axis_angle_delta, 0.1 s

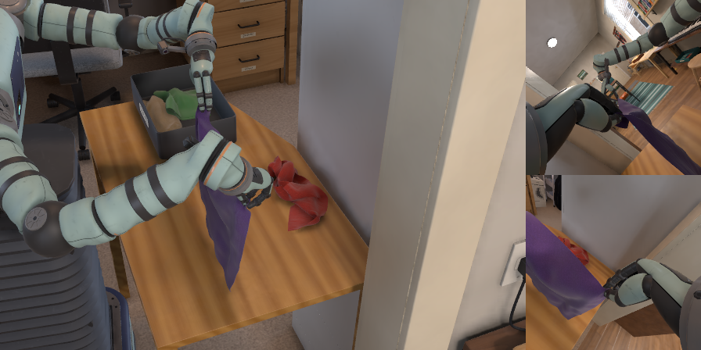R 522 -451 1094, -14 28 -95, 96 27 -6, 0, tips 13 38 103, 20 44 105, 4 42 103. L 480 -213 1150, 1 -47 -88, 0 88 -47, 0, tips 12 -39 102, 17 -45 104, 4 -45 104. Base. Camera 367 -1332 1877, 16 76 -63, 98 -20 0

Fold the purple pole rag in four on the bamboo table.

right position: 0.4 -1.3 1.2; rotation: -0.79 -0.41 -0.46 4.3; thumb: 0.2 1.4 -0.7; index: -0.4 -1.1 -0.5; middle: 0.0 -0.2 -0.1
left position: 0.2 -0.5 -0.6; rotation: -0.56 -0.01 0.83 3.6; thumb: 0.2 -1.2 -0.6; index: -0.1 1.0 -0.4; middle: 0.0 0.3 -0.2
